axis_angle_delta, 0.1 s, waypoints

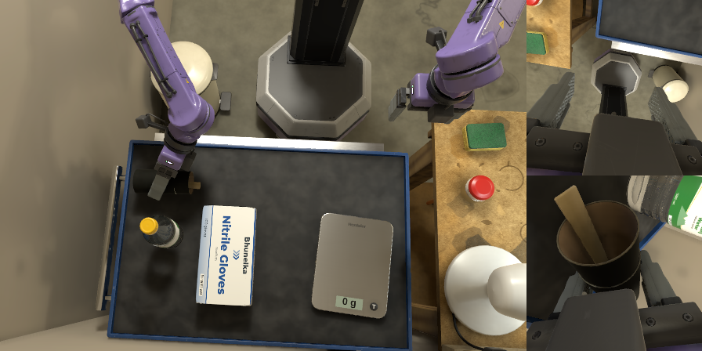R 641 -426 48, 59 -41 -69, 75 -5 66, 58. L 524 103 267, 0 0 -100, 0 -100 0, 94. Camera 836 -174 1080, -22 -1 -98, -5 100 0

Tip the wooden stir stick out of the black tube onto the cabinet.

right position: 0.0 0.0 0.0; rotation: -0.94 0.11 -0.33 0.3; gripper: 5.4
left position: -0.1 0.0 0.0
